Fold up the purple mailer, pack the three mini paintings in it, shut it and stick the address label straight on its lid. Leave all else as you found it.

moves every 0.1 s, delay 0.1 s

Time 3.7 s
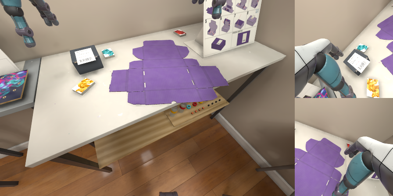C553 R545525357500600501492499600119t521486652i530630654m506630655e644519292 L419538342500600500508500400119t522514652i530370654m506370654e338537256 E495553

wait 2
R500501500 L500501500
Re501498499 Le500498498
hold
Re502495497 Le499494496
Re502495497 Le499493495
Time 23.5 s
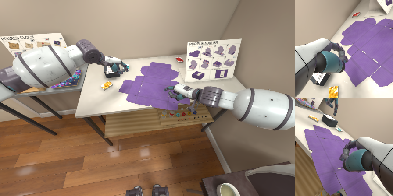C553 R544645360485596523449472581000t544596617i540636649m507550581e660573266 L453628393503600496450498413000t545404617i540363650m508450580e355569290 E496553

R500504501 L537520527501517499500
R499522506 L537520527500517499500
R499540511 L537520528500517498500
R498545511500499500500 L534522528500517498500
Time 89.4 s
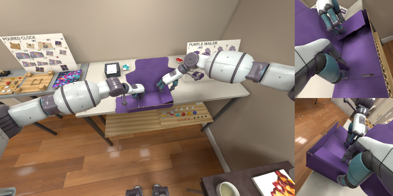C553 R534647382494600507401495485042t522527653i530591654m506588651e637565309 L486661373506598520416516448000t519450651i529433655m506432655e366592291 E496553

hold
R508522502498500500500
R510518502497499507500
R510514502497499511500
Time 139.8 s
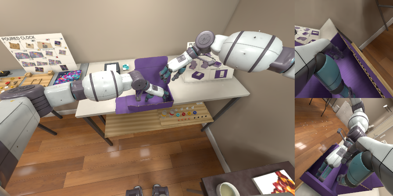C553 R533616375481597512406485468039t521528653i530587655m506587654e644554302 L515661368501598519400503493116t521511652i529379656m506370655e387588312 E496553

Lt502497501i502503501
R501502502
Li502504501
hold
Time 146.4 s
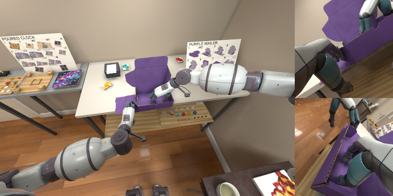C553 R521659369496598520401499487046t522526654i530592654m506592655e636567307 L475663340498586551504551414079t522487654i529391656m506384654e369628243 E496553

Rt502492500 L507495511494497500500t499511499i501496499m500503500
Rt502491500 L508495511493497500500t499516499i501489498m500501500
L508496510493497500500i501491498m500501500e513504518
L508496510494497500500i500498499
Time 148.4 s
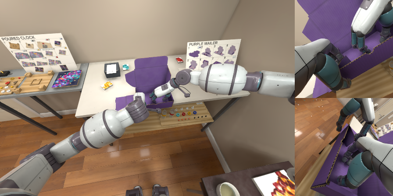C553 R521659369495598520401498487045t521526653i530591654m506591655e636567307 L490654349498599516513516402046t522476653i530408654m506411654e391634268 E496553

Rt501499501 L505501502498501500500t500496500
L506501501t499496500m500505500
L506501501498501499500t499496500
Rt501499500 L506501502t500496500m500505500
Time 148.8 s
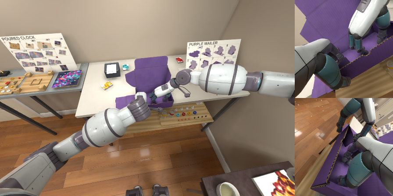C553 R521659369495598520401498487045t520526653i530591654m506591655e637567307 L492654349498599515512515402040t522472653i530406654m506417655e393635270 E496553

L505501502t500496500
L505501502499500500500t500494500m500505500
L505501501498501500500t500496500
L505501501498501500500t500496500
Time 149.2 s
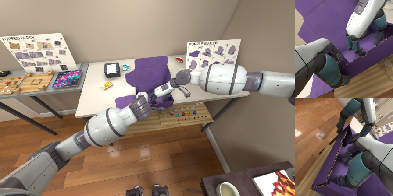C553 R521659369495598520401498487045t520525653i530591654m506591655e637567307 L494654349499599513511513401032t521466653i530406654m506422655e395636271 E496553

L504501502t500496500
Lt500496500
Ri500500501 Lt500497499i500502500m500501500
Lt501489497i500508499m500504499
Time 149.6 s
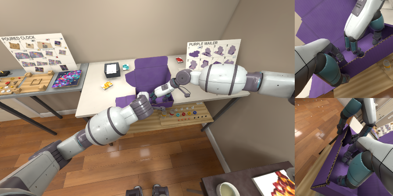C553 R521659369495598520401498487045t520525653i530591654m506591655e637567307 L495654349499599512510512401028t521463654i530406654m506423655e397636272 E496553

Lt501488496i500509499m500505498
Ri500501500 Lt501486496i500509499m500505498
Lt502486496i500506499m500504498
Lt502485495i500507498m500504498
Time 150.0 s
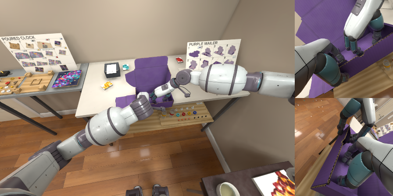C553 R521659369495598520401497487045t520526653i529591654m506591655e637567307 L495654349499599511510512401016t521458652i530415654m506427653e396636271 E496553

L502500503499500500500t502484494i500507498m500505498
L504500503t503482493i500507498m500506498
Rt501500501i501500501 Lt503482493i500506499m500506498
Ri501499501 L502500503t504483494
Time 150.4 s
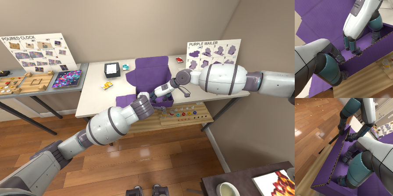C553 R522660369496598521401498487045t521526653i529591654m506591655e637567307 L496654349499599511510511401006t521452650i530423652m506429652e397636272 E496553

Lt504481493i500506498m501509497
Rt501500500i501500500 L501500503t504483495i500505499
L498500504500501500500t503487497i500503500m500508498
L495500504501501500500t502492498i500501500m500504499
L493500504t500498499i500500499m500501500
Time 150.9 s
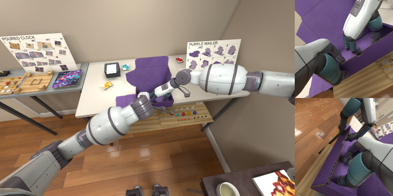C553 R522659369496598521401498487045t521526653i529591654m506591655e637567307 L496654349499599511509511401004t521452651i530425652m506430653e397636272 E496553

L491500504501500500500i500501499
L490500505502500500500t497498498m500500499
L490501504502501500500e488495498
L491501504i500499500m500499499e488494499
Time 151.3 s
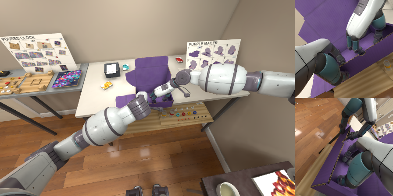C553 R521660369496598521401498487045t521526653i529592654m506591655e636567307 L493653349499599513509513401007t523456652i530425651m506431653e394635270 E496553

L491501505501500500500t497497498i500497500m500496500
L491500505502500500500t497500499i500492501m500493501
L490501504
Rt500499501 L491501503501501501500t497504500i500489502m500491501
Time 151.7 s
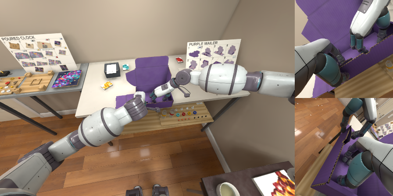C553 R521659369496598521401498488045t521526653i529592654m506591655e636567307 L490653350500599515508515401014t522459652i530421652m506427653e389633269 E496553

L491501502502501501500t498503500i500491502
Rt500499500 L488501500504501500500t498509500i500487502m500491501
L485502497505501500500t499508501i500494501m500495501
L483503493507501500500t500511501i500495501m500493501
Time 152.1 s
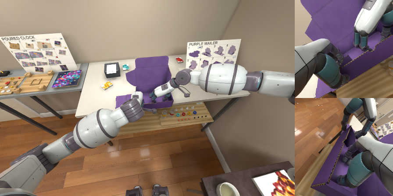C553 R521659369496598521401499488045t521526653i529592654m506591655e636567307 L485653350499598519506519402031t520465652i530409654m506418654e385632266 E496553

L481504489509502500500t501506501
Rt500500501i501499501 L480505487510502500500t502506501i500495500m500493500e471490471
Rt501502501i501498501 L481505486511502500500t501502501i500497500m500496500e473489471
Rt501502500 L482507484511501500500t501505500i500494499m500494499e476491469
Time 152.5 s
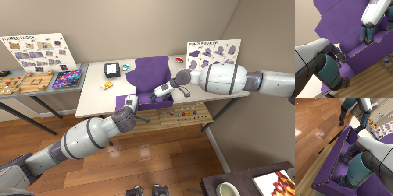C553 R521659369496598521401498488045t521526653i529592654m506591655e636567307 L479654347500596529504529404046t520474653i530404655m506412655e374629256 E496553

Rt501501500 L484508482510501501500t500502500i500497500m500497500
Rt501500500i501499500 L485508482510502501500t500506500i500495500m500495500
L485509482510502500500t500503500m500497500
L486510481510501500500t500506500i500495500m500494500
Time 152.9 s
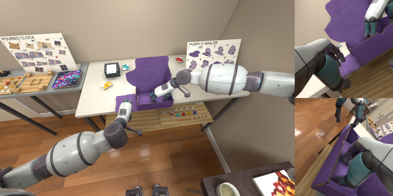C553 R521659369495598521401498488045t521526653i529591654m506591655e637567307 L470656339500589545502545411057t521478653i530397655m506405655e365625242 E496553

Rt501499500i501499500 L486512482510501500500t500503500i500497500m500497500
L487514483510502500500t500506500i500495500m500495500
L487517484510502500500t501503500e488490475
Ri501500501 L488519484511501500500t501506500i500494500m500494500e492492478
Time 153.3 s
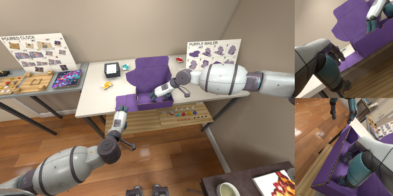C553 R521659369496598521401498488045t521526653i529591654m506591655e637567307 L464660331501581558500558419067t521484653i530393655m506400654e358621229 E496553

Ri501499501 L488521485511501500500t500503500i500497500m500497500
L489521485510502500500t500506500i500494500m500494500
L490519487508502501500t500508500i500493500m500493500
L495512493505501500500t500509500i500491500m500491500
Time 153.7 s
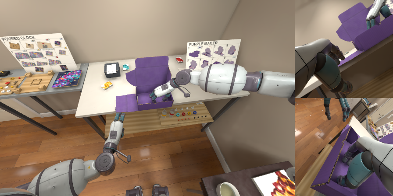C553 R521660369495598521401498487045t521526653i529591654m506591655e636567307 L460666325503572569499569428076t521488653i530388655m506395654e355618220 E496553

Lt500507500i500495500
Li500499500
Li500502500
Li500503500
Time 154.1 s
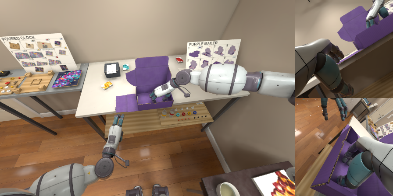C553 R521660369495598521401498487045t521525653i528591654m506591655e636567307 L458670323504568573498573432095t521498654i530380655m506386654e355618218 E496553

Li500503500
L499501500
Li500502500
Li500503500
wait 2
R504513495
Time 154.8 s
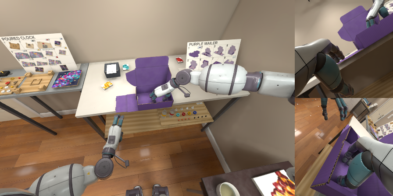C553 R521660369495598521401498487045t521525653i528591654m506591655e637567307 L458670322504568573498573432092t521498653i530385655m506386654e355617218 E496553

R504513490
R505513486
R505513485i502501501
R504513489
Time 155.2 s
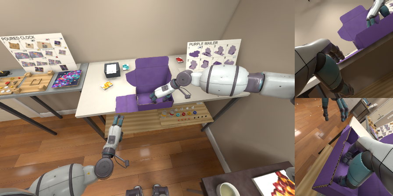C553 R522660367495598521401497488045t519526653i528590654m506591655e638567305 L458670322504568573498573432092t521498653i530386655m506386654e355617218 E496553

hold
hold
R503513497
L499504501m500501500
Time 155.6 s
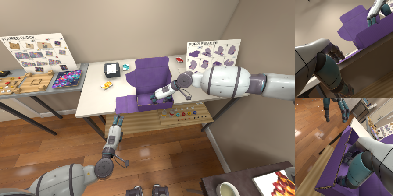C553 R522660365495598521401497488045t519525653i528590654m506591655e639567305 L458670322504568573498573432092t521498653i530386655m506386654e355617218 E496553

L494522506504501501500t500499500
L489538512508502501500t500494500i500503500m500502500e508510503
Re497500504 L490531521507502500500t500498500i500502500e508509509
L493512528t500497500i500502500m500502500e504505513
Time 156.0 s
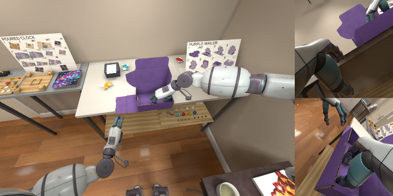C553 R522660365495598521401497488045t519526653i527590654m506591655e639567305 L455678325504564577496577436090t521497654i530386655m506387654e357620218 E496553

L496494524t500491500i500506500m500505500
L497485515t500499500i500502500m500501500
L498477508t500498500i500501500m500501500
L499472506499500500500t500503500i500499500m500498500
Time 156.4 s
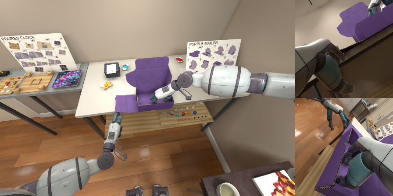C553 R522659365495598521401497488045t519526653i527590654m506591655e639566305 L453678333505561579496579439078t521490654i530392655m506392654e357620222 E496553

L500465507495501501500
L501459511491502501500t500500499m500501500e483478512
L506458511487503501500t500501500i500499500m500501500e483476519
L512459510484503501500t500495500i500502500m500503500e487479524
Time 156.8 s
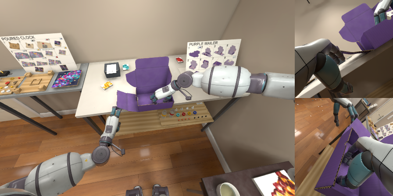C553 R522659365495598521401497488045t519526653i527590654m506591655e639566305 L453666336505565576495576435081t521493654i530391655m506391654e352613225 E496553

L518461508482504502500t501485500i500509500m500506500e492483530
L522464507481506502500t501481499i500511499m500507499
L522472507482509503500t501475497i500516499m500510499
L521478508483511504500t501480497i500514498m500510499
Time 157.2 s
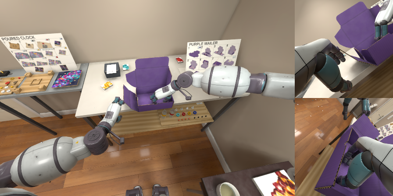C553 R522660365495598521401497488045t519526653i527590654m506591655e639566305 L460648339507583555488556418062t522481653i530399655m506397654e348606237 E496553

L519482509484512504500t499511501i500495501m500499501
L518484510485513503500t499515502i500493501m500500501
L511488510487514503500t499518502i500487501m500496501
L502493509489515503500t500503500i501497500m500502500
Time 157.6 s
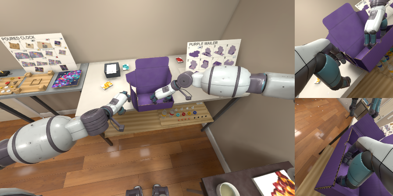C553 R522660365495598521401497488045t519526653i527590654m506591655e639566305 L468640341510594534470535411055t522477653i529403655m506401654e348599253 E496553

L491497509491516503500t500502500i501496500m500499500
L485500508493518502500t500499500i501500500m500501500
L481503509494519502500
L481504511495519502500t500499500m500502500
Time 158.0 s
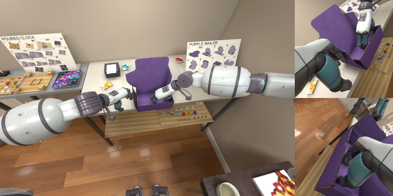C553 R522660365495598521401497488045t519526653i527590654m506591655e639566305 L466638343511597520448522418062t521482653i530399655m506401655e344587259 E496553

L482504514497519501500t500499500i499504500
L482506516498518499500t500496500i499502500
L483507517499518498500t500490499i499506499m500503499e495477507
L484507519500518497500t501487498i500507499m500504499
